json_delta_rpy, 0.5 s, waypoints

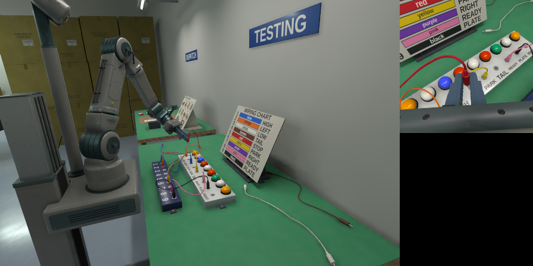R 435 182 183, 59 -50 -64, -57 -82 11, 10. Base. Camera 196 -852 514, 28 92 -28, 95 -30 -6

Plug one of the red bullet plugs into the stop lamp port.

{"arm": {"position": {"x": 9.8, "y": -32.9, "z": -85.4}, "rotation": {"roll": -1.4, "pitch": -10.6, "yaw": -1.2}, "grip": 0.00}}
